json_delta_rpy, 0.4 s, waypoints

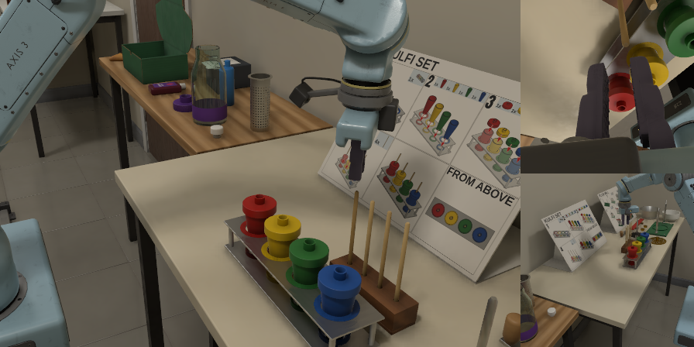R 581 -238 189, 0 0 -100, -71 -70 0, 16. Camera 155 -761 496, 42 80 -44, 89 -46 1

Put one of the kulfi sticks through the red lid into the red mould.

{"arm": {"position": {"x": -7.1, "y": -11.6, "z": -55.0}, "rotation": {"roll": 0.0, "pitch": 0.0, "yaw": 0.1}}}
